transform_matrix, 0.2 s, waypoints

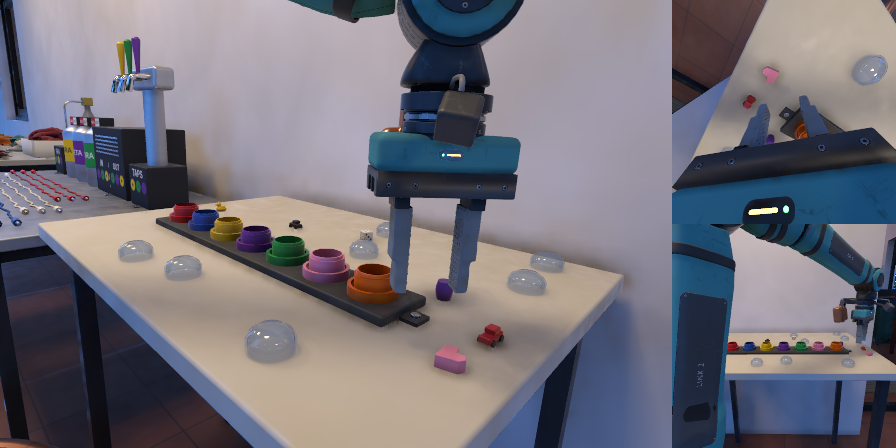R 331 -580 66, 1 1 -100, -58 81 0, 42. Camera 0 -680 191, 84 50 -23, 52 -86 4
matrix: -0.811 -0.585 0.008 0.331 -0.585 0.811 0.005 -0.580 -0.009 0.000 -1.000 0.066; gripper: 0.042

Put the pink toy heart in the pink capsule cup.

matrix: -0.751 -0.660 0.003 0.312 -0.660 0.751 -0.001 -0.607 -0.002 -0.003 -1.000 0.052
